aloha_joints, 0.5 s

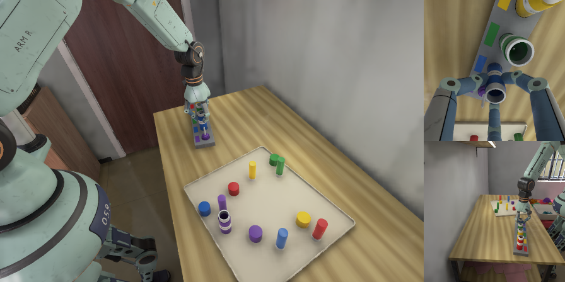R joints -33 45 94 -5 36 52, 449 294 76, 1 1 -100, 97 -26 1, 24, tips 0 -19 145, 18 10 145, -18 10 145. Torso joints 310. Base. Camera 328 -394 551, 16 74 -66, 95 -30 -11
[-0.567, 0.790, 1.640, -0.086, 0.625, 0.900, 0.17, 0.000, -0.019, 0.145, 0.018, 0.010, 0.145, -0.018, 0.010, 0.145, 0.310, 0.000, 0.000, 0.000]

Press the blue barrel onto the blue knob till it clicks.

[-0.567, 0.775, 1.643, -0.086, 0.642, 0.899, 0.07, 0.000, -0.007, 0.141, 0.003, 0.001, 0.139, -0.002, 0.001, 0.138, 0.309, 0.000, 0.000, 0.000]
